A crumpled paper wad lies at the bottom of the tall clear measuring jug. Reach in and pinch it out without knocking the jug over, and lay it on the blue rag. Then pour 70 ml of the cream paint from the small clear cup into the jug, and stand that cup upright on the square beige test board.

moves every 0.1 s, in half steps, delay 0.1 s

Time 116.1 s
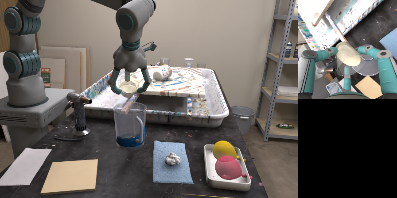C519 R482566474490587548516549415070t500457679i539523679m460523679e403476494

R502506494519500502500
R499504494516500502500
R501502496515500504500
R501504496515500504500
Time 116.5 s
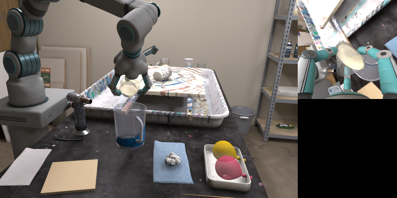C519 R482567473488579560515561422070t500457679i539523679m460523679e408480489

R501504496513500503500
R501502496512500501500
R500502497509500502500
R500502497507500501500
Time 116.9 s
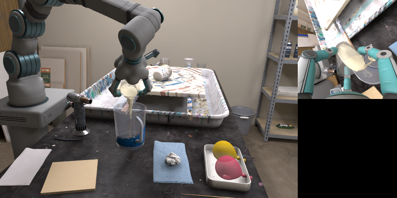C519 R482568472487573567514568428070t500457679i539523679m460523679e411483486

R501500498506500502500
R501498498504500501500
R498498499504500501500
R498498499
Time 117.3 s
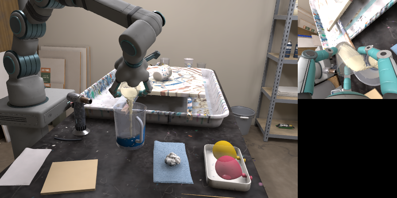C519 R482568472486570570513571431070t500457679i539523679m460523679e412484484

hold
hold
hold
hold
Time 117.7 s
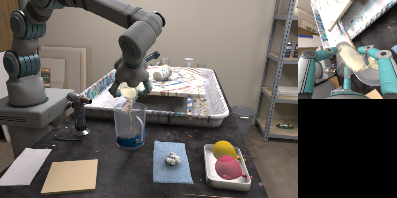C519 R482568472486569571513572432070t500457679i539523679m460523679e412485484

hold
hold
hold
hold
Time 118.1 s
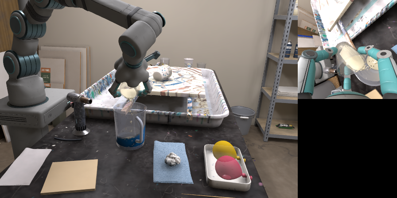C519 R482568472486569571513572432070t500457679i539523679m460523679e412485484

hold
hold
hold
hold
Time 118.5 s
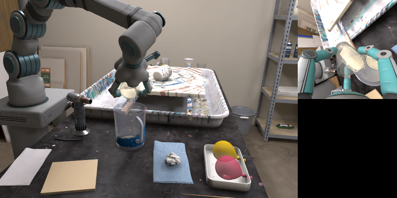C519 R482568472486569571513572432070t500457679i539523679m460523679e412485484

hold
hold
hold
hold
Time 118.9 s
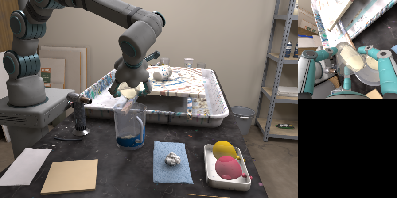C519 R482568472486569571513572432070t500457679i539523679m460523679e412485484

hold
hold
hold
hold
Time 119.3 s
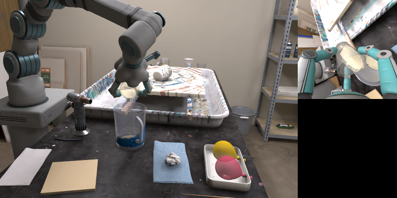C519 R482568472486569571513572432070t500457679i539523679m460523679e412485484

hold
hold
hold
hold
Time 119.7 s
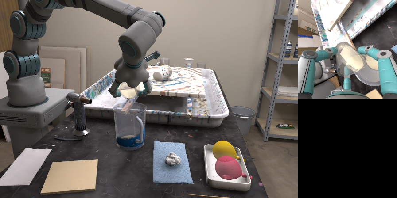C519 R482568472486569571513572432070t500457679i539523679m460523679e412485484

Rt500509497m512495497
hold
hold
hold
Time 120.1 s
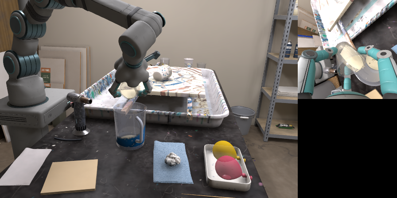C519 R482568472486569571513572432070t500457679i539523679m461523679e412485484

hold
hold
hold
hold
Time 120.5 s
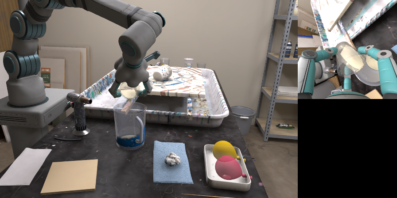C519 R482568472486569571513572432070t500457679i539523679m461523679e412485484

hold
hold
hold
hold
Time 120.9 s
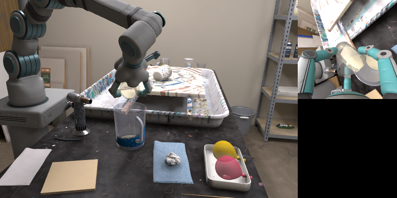C519 R482568472486569571513572432070t500457679i539523679m461523679e412485484

hold
hold
hold
hold
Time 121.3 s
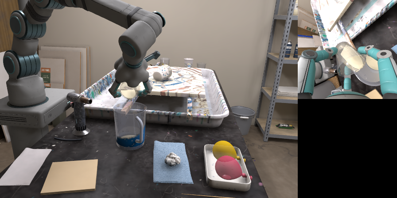C519 R482568472486569571513572432070t500457679i539523679m461523679e412485484

hold
hold
hold
Ri488494496m511493497
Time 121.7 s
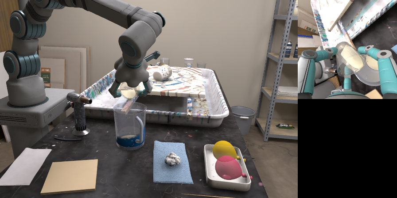C519 R482568472486569571513572432070t500457679i539523679m461523679e412485484

hold
hold
hold
hold
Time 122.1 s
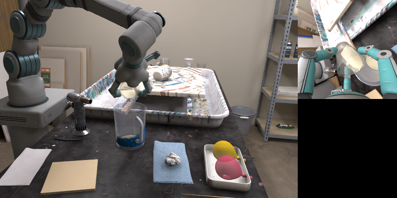C519 R482568472486569571513572432070t500457679i538523679m460523679e412485484

hold
hold
hold
hold
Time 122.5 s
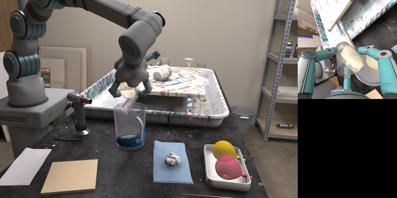C519 R482568472486569571513572432070t500457679i538523679m460523679e412485484

hold
hold
hold
hold
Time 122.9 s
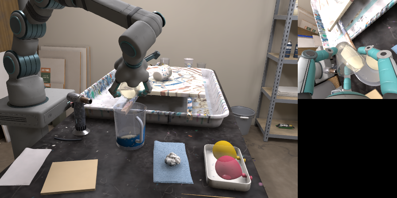C519 R482568472486569571513572432070t500457679i538523679m460523679e412485484

hold
hold
hold
hold
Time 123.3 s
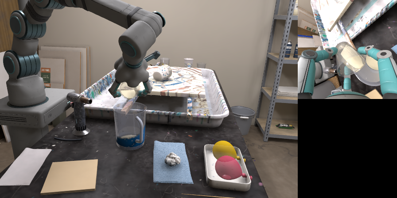C519 R482568472486569571513572432070t500457679i538523679m460523679e412485484

hold
hold
hold
hold
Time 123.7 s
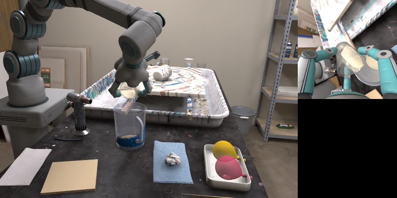C519 R482568472486569571513572432070t500457679i538523679m460523679e412485484

hold
hold
hold
hold
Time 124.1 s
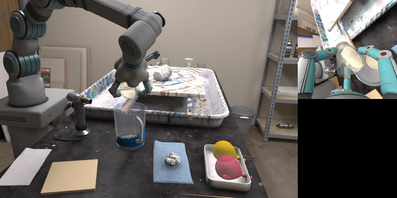C519 R482568472486569571513572432070t500457679i538523679m460523679e412485484

hold
Ri489494497m512495497
hold
hold
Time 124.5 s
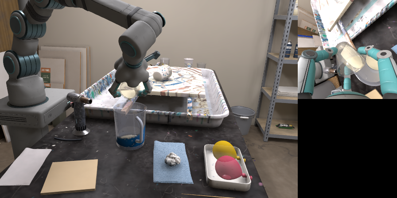C519 R482568472486569571513572432070t500457679i539523679m460523679e412485484

hold
hold
hold
hold
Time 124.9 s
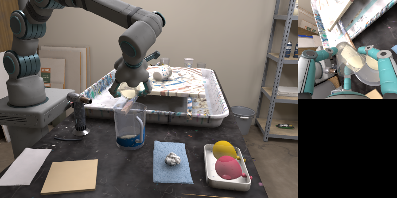C519 R482568472486569571513572432070t500457679i539523679m461523679e412485484

hold
hold
hold
hold
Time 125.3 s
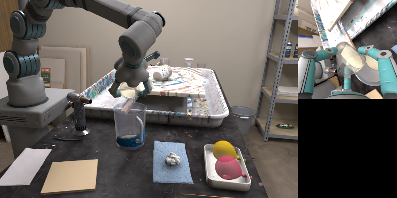C519 R482568472486569571513572432070t500457679i539523679m461523679e412485484

hold
hold
hold
hold
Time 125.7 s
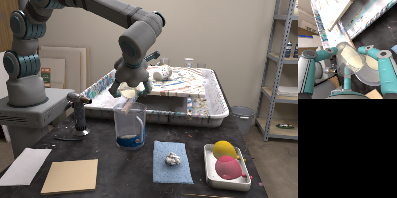C519 R482568472486569571513572432070t500457679i539523679m461523679e412485484

hold
hold
hold
hold
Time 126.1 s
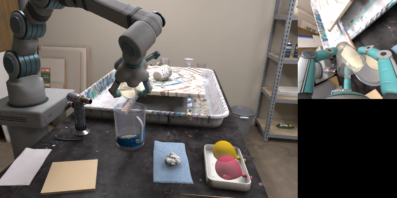C519 R482568472486569571513572432070t500457679i539523679m461523679e412485484

hold
hold
hold
hold
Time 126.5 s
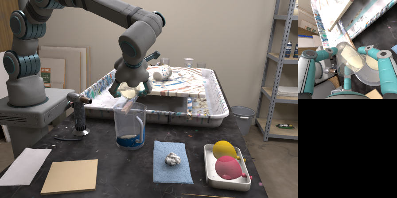C519 R482568472486569571513572432070t500457679i539523679m461523679e412485484

hold
hold
hold
hold
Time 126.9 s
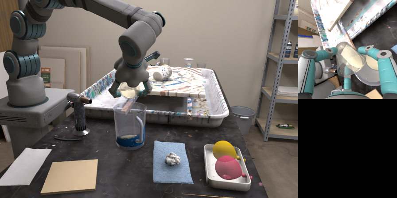C519 R482568472486569571513572432070t500457679i539523679m461523679e412485484

hold
hold
hold
hold
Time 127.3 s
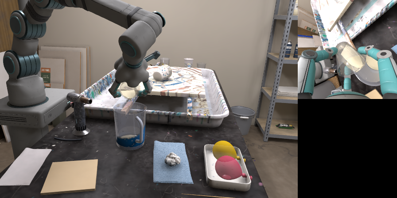C519 R482568472486569571513572432070t500457679i539523679m461523679e412485484

hold
hold
hold
hold
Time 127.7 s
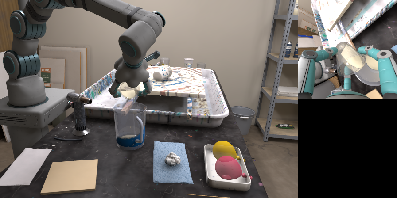C519 R482568472486569571513572432070t500457679i539523679m461523679e412485484

hold
hold
hold
R501498498507500501500
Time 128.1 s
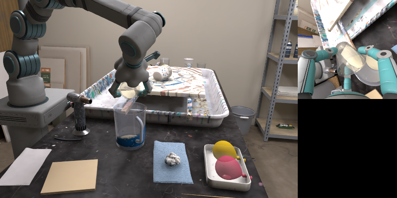C519 R482568472486569571513572432070t500457679i539523679m461523679e412485484

R501496496513500503500
R501498496510500503500
hold
R500498500
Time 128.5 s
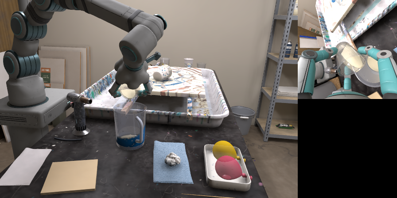C519 R482567471485565575512576436070t500457679i539523679m461523679e414487482

Rm512493496
hold
hold
hold
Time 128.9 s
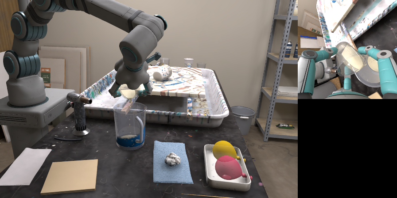C519 R482567471485564575512576437070t500457679i539523679m461523679e414487482

hold
hold
hold
hold
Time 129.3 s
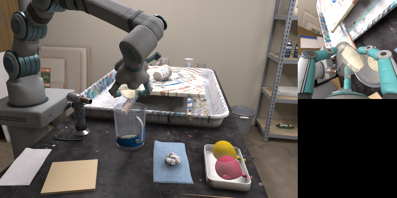C519 R482567471485564575512576437069t500457679i539523679m461523679e414487482

hold
hold
hold
hold
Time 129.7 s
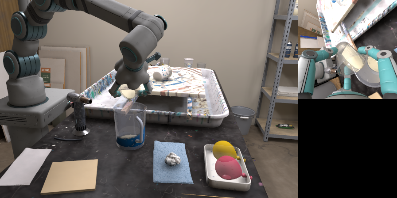C519 R482567471485564575512576437069t500457679i539523679m461523679e414487482

hold
hold
R500500500498500499500
R498500506485500496500
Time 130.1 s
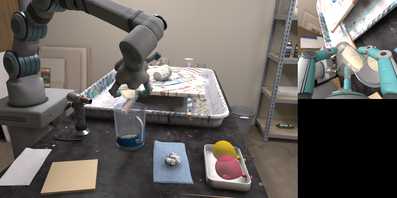C519 R482567471485565575512576437069t500457679i539523679m461523679e414487482

R499500512471500495500
R497494513465500493500
R496492512463500492500
R497488510462500493500
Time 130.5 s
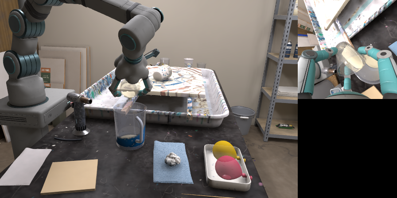C519 R482567473488579560515561422069t500457679i539523679m461523679e406478491

R498488509462500493500
R498486509463500492500
R498486509463500492500
R498488509464500495500
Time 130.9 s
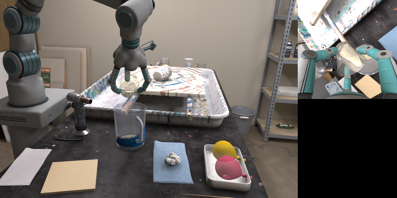C519 R482565474493593535518536408069t500457679i539523679m461523679e395471501

R499488507466500494500
R499492504478500496500
hold
hold
